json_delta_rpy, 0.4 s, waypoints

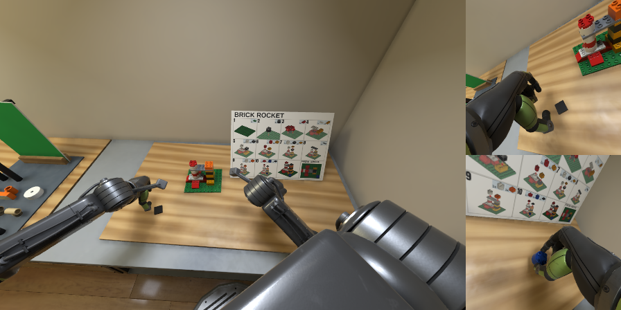R 313 -323 83, 1 0 -100, 30 -95 0, 16, tips 15 24 124, 15 66 125, 7 45 63, -10 42 56, -22 41 51. L 519 46 106, -1 0 -100, -97 24 1, 27, tips 16 -17 106, 16 -76 107, 7 -43 74, -10 -40 66, -21 -39 59. Base. Head -31 46. Camera 91 -43 663, 59 -36 -72, -52 -86 0

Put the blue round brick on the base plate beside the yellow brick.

{"right": {"position": {"x": 82.0, "y": 60.4, "z": 3.6}, "rotation": {"roll": -0.1, "pitch": -0.2, "yaw": 12.1}, "grip": 0.01, "thumb": {"thumb_x": 1.0, "thumb_y": 12.1, "thumb_z": -3.0}, "index": {"index_x": 2.3, "index_y": -12.2, "index_z": -3.9}, "middle": {"middle_x": 0.0, "middle_y": -0.2, "middle_z": 0.6}, "ring": {"ring_x": 0.2, "ring_y": 1.7, "ring_z": -0.8}, "little": {"little_x": 0.1, "little_y": 0.9, "little_z": 0.1}}, "left": {"position": {"x": -0.2, "y": 0.3, "z": -0.2}, "grip": 0.29, "thumb": {"thumb_x": -0.8, "thumb_y": 0.1, "thumb_z": 0.3}, "index": {"index_x": -0.3, "index_y": -0.1, "index_z": 0.0}, "middle": {"middle_x": 0.0, "middle_y": 0.0, "middle_z": -0.3}, "ring": {"ring_x": -0.1, "ring_y": -0.2, "ring_z": 0.0}, "little": {"little_x": 0.4, "little_y": -0.1, "little_z": -0.2}}, "head": {"pan": 0.1, "tilt": 0.0}}
